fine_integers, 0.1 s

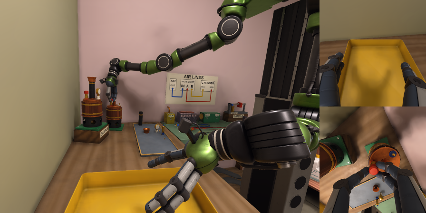R 687 -515 204, 0 0 -100, -42 -91 0, 10, tips 0 -14 145, 12 16 146, -12 10 146. L 565 267 150, 81 -12 -57, -16 -99 -3, 126, tips 0 75 145, 12 -74 147, -12 -74 147. Base. Camera 640 551 361, -25 -95 -18, -97 25 6
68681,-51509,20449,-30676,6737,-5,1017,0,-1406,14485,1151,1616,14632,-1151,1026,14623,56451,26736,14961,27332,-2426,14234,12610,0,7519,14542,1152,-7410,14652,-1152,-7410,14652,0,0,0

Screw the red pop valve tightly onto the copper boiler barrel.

68865,-51508,20308,-28955,12223,-118,0,0,-353,14054,1152,698,14308,-1152,182,14308,56477,26721,14952,27332,-2422,14227,12610,0,7520,14542,1151,-7410,14652,-1151,-7410,14652,19,-7,0
